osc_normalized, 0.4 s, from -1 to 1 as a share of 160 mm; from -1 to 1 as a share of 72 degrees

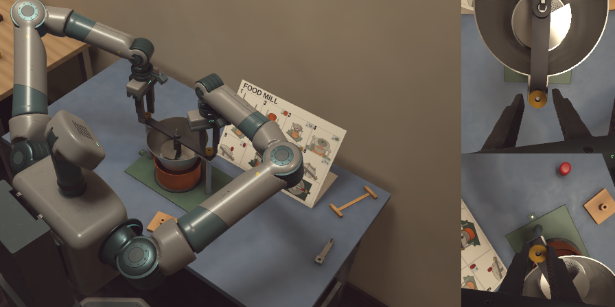R 534 3 220, 0 0 -100, -88 48 0, 28. L 497 272 221, 0 0 -100, -95 -32 0, 47. Base. Camera -331 -862 1498, 51 46 -73, 70 -72 4

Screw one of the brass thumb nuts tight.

[-0.003, -0.005, -0.001, 0.000, 0.000, 0.000, 0.72, 0.007, -0.005, -0.001, -0.002, 0.000, 0.000, 1.00, 0.000, 0.000, 0.000]
